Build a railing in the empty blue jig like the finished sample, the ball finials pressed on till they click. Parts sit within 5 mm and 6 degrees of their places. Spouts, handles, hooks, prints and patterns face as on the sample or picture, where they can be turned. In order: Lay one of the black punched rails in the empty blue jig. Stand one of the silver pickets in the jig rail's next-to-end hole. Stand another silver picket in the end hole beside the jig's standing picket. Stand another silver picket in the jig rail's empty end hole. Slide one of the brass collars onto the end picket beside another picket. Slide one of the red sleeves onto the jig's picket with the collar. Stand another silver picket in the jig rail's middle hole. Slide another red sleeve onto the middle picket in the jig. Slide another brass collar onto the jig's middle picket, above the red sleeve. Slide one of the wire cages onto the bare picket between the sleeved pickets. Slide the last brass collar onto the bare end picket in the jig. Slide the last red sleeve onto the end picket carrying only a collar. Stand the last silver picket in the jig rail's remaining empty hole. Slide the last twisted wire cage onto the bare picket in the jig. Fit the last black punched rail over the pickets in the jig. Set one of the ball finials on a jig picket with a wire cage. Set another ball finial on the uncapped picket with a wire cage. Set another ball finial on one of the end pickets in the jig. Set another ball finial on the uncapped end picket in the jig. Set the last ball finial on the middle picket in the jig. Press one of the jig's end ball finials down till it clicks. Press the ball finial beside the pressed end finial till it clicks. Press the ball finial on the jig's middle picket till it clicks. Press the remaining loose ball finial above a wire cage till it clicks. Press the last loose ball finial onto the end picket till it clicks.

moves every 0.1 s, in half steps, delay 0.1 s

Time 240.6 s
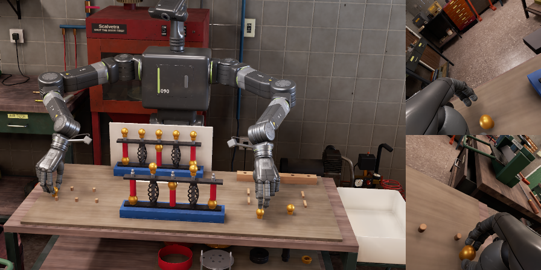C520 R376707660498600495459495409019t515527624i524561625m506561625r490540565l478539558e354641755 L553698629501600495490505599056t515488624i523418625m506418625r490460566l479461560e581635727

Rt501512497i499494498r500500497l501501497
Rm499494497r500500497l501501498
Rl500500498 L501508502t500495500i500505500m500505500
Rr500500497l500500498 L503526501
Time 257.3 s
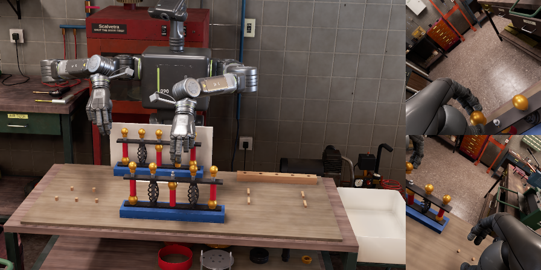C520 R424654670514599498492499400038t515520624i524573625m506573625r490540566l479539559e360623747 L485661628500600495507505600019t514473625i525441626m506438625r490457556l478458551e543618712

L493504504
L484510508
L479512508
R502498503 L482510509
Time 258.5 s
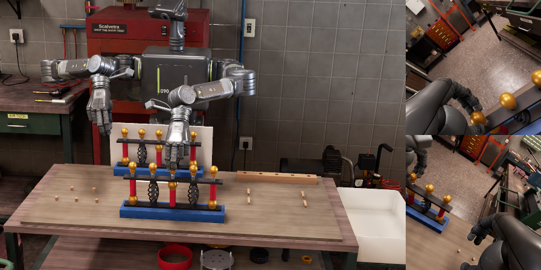C520 R424654670514599498492499400038t515520624i524573625m506573625r490540566l479539559e360623747 L481668629500600495507505600019t514473625i525441626m506438625r490457556l478458551e541622712

L501498502
hold
hold
R495494515 L502496503t501492499i499505499m500503499
R486492527 Lt501500500i500500501m500501500
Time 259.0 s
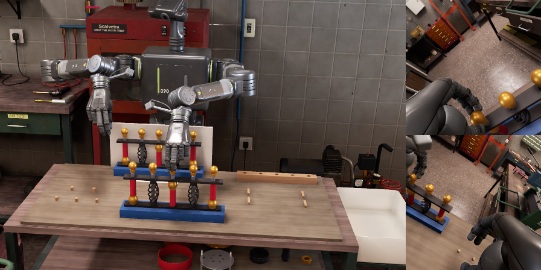C520 R423653671514599498492500400038t515520624i524573625m506573625r490540566l479539559e360623747 L481668629500600495507505600020t514474625i525440627m506438625r490457556l478458551e540622712

R474486545 L502494503t500501500i500499500m500499500
R467484556 L502490503t500501500i500498500m500498500
R464486563 L501476502t500501500i500498499m500497500
R467494561 L499462503t500502500i500497500m500497500
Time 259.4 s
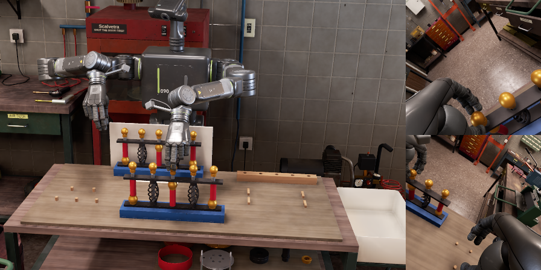C520 R417651680514599498492499400038t515520624i524573625m506573625r490540566l479539559e353623755 L481667629500600495507505600023t515475625i525438627m506436626r490457556l478458551e540621712

R475506546 L480458505498500501500t500507499i499489499m500492500r500500503l500501503
R484512531 L458462508497500502500t500505499i499489499m500492500r500501504e462478500
R493512516e491502515 L424476510490500506500t500502499r500502507l501502506e451486500
L402490514481498512500l500501504e453496501
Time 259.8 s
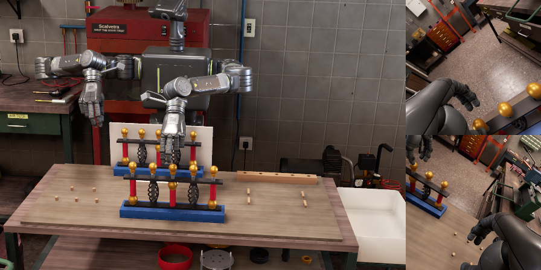C520 R413653687514599498492499400038t515520624i524573625m506573625r490540566l479539559e349625762 L473660630498600493507507599038t515480624i524428625m506427626r490459560l478460554e535618712

R501498502 L391500518478498514500r500499503l500500503e448504499
L400506517480498513500r500500502l500500502
L420506515486500508500r500500502
L443504510r500501502
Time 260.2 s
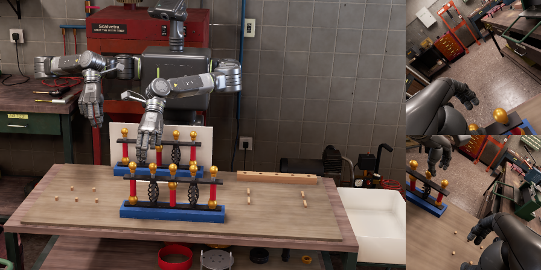C520 R413654687514599498492499400038t515520624i524573625m506573625r490540566l479539559e349624762 L452661633490598480505521598038t515480624i524427625m506427626r490459565l478460558e525619712

L471500506l501500501
L490498504
hold
Ll500501501
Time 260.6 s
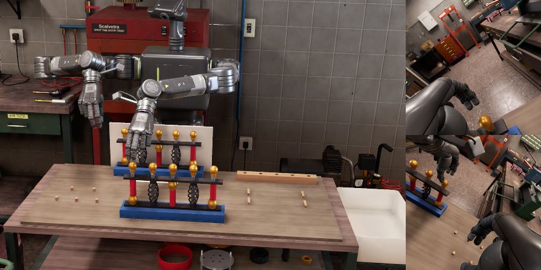C520 R413654687514599498492500400038t515520624i524573625m506573625r490540566l479539559e349624762 L449661633490597480505521598038t515480624i524427625m506427626r490459566l479460559e522620712

hold
Lt505498501i500496500
Lt528485498i501481500m500488502r500501507l500500501
Lt548464486i502458493m500468502r498493532l500500514
Lt547446469i502442478m499436488r494453553l492477540
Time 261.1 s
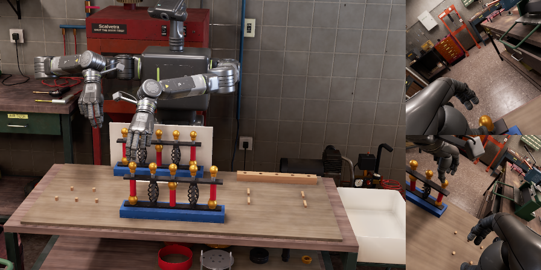C520 R413653687514599498492499400038t515520624i524573625m506573625r490540566l479539559e349624762 L449661633490597480505521598040t533472624i524414626m506420627r490461570l479461561e522620712

Lt521438457i501457477m498437478r490408533l483435536
Lt495450462i500476483m498462481r490407499l481423512
Lt485469476i500492492m499483485r499442478l487443488
Lt494490492i499501501m499495495r502480484l496478487
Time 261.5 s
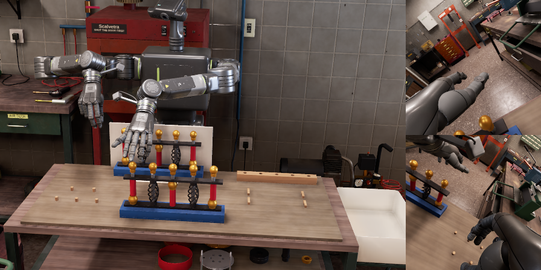C520 R413653687514599498492499400038t515520624i524573625m506573625r490540566l479539559e349624762 L449661633490597480505521598031t565404578i526361602m505353609r479367609l461393598e522620712

Lt497505505i494523517m499517511r503503503l499496496
Lt494521513i491552525m499567519r503544520l502516509
Lt482535513i493574516m501598488r506588503l511558509
Lt471543502i498564504m502579458r507588464l517575480
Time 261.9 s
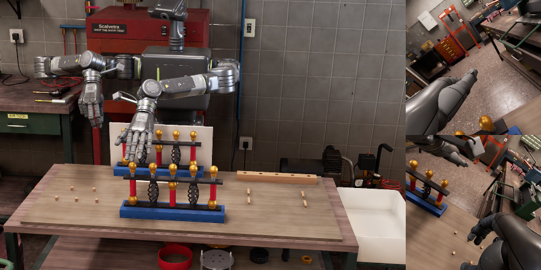C520 R413653687514599498492499400038t515520624i524573625m506573625r490540566l479539559e349624762 L449661633490597480505521598000t551417588i517413628m504418622r485407620l463405602e522620712

Lt472537494i500538497m502538453r505553447l514556463
Lt481524495i501515497r502515462l509520463
Lt489512499m501502491l503502483
Lt495502498l501500494
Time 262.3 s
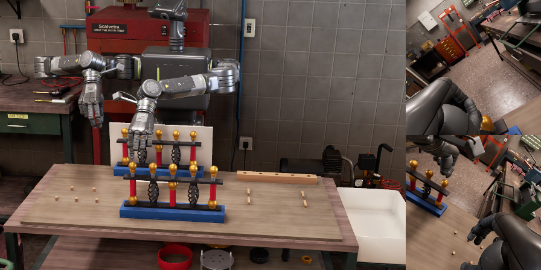C520 R413653687514599498492499400038t515520624i524573625m506573625r490540566l479539559e349624762 L449661633490597480505521598000t525453583i517449625m506456576r490460568l477461563e522620712

L503504501t497502499i500502499l501500498
L504514500
L504524500t499501498
L504528500
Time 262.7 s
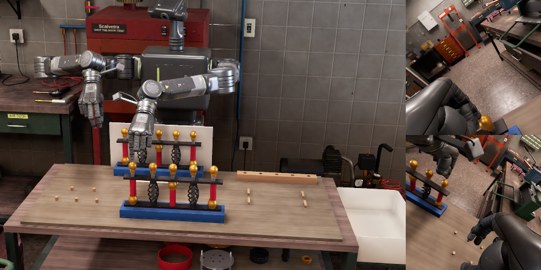C520 R413653687514599498492499400038t515520624i524573625m506573625r490540566l479539559e349624762 L450663633490597480505521598000t521456582i517452624m506456574r490460566l478461560e522621712

L502530503
L502534503i499497501
L502538503
L503538501
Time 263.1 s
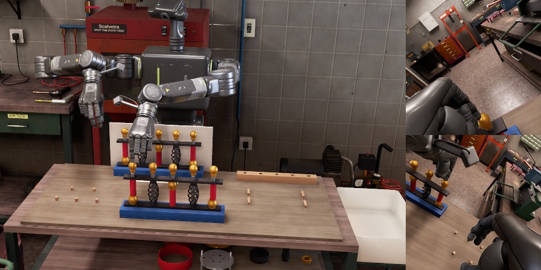C520 R413653687514599498492499400038t515520624i524573625m506573625r490540566l479539559e349624762 L450665632489597478505523597000t521456580i517452624m506456574r490460566l478461560e522623712

Li500497501
L503536501
hold
hold
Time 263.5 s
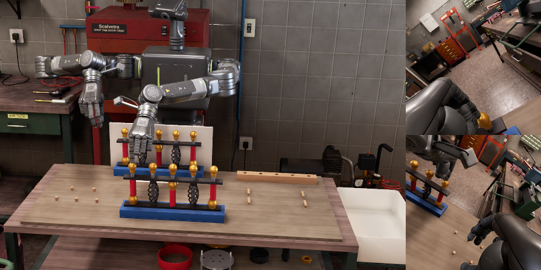C520 R413653687514599498492499400038t515520624i524573625m506573625r490540566l479539559e349624762 L450665633489597477505523597000t521456580i517449625m506456574r490460566l478461560e522623712

L503528501i499499500
L503516501
L503502501i501506498
L504486500i501506498e495486503
L512476500e501478502
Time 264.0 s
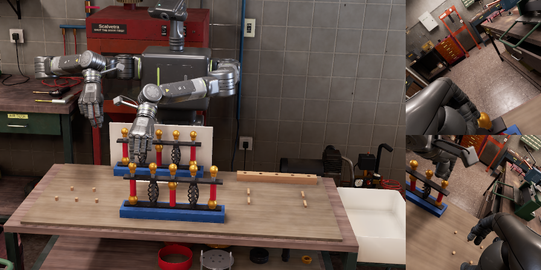C520 R413654687514599498492500400038t515520624i524573625m506573625r490540566l479539559e349624762 L450665632490597480505521598000t521456580i518453624m506456574r490460566l478461560e522622712

L523468502i500499500e517480501
L546474502i500499501e542486500
L568488500i500498501
L574498498
